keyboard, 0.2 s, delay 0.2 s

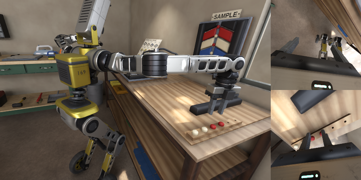R 358 286 469, 0 100 0, 100 0 9, 36. L -353 206 1183, 0 100 0, 79 0 -62, 110. Base. Camera 364, 1 39 92, 100 -3 0

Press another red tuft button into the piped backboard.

R> a7 f3 s14 q6
